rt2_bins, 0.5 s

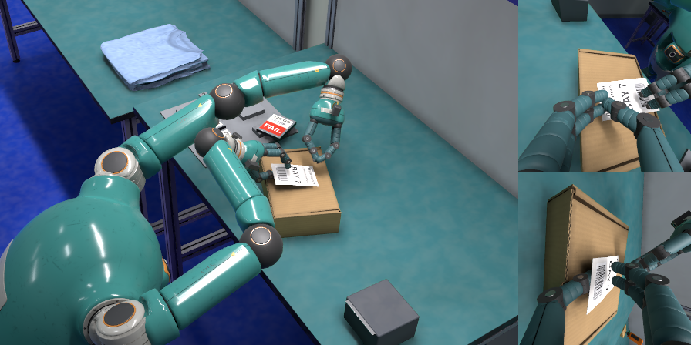R 486 240 101, 77 20 -61, 59 14 79, 19, tips 0 -19 145, 12 17 146, -12 17 147. L 587 247 118, -33 -65 -68, -94 22 25, 0, tips 0 4 144, 12 -3 146, -12 -5 146. Base. Camera 180 -1086 1327, 14 72 -67, 98 -17 2

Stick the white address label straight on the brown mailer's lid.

0 140 128 127 128 128 128 219 128 128 128 128 128 128 128 128 128 129 128 129 128 128 128 255 128 128 128 128 128 128 128 130 128 128 128 128
